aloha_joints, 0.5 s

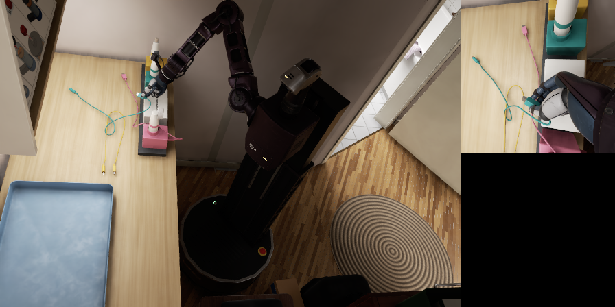R joints 34 135 -81 129 -114 22 9, 229 -519 131, 83 -4 -55, -52 -38 -76, 6, tips 12 28 104, 20 47 105, 5 46 105, -9 36 47, -18 35 43. Torso joints 669. Base. Camera 996 337 1290, -57 -29 -77, -68 69 24
[0.593, 2.352, -1.417, 2.252, -1.983, 0.383, 0.159, 0.07, 0.012, 0.028, 0.104, 0.020, 0.047, 0.105, 0.005, 0.046, 0.105, -0.009, 0.036, 0.047, -0.018, 0.035, 0.043, 0.669, 0.000, 0.000, 0.000]

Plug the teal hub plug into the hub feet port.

[0.585, 2.345, -1.421, 2.236, -1.972, 0.368, 0.146, 0.00, 0.015, 0.048, 0.096, 0.018, 0.037, 0.100, 0.004, 0.036, 0.099, -0.009, 0.036, 0.047, -0.018, 0.035, 0.043, 0.669, 0.017, 0.045, -0.095]
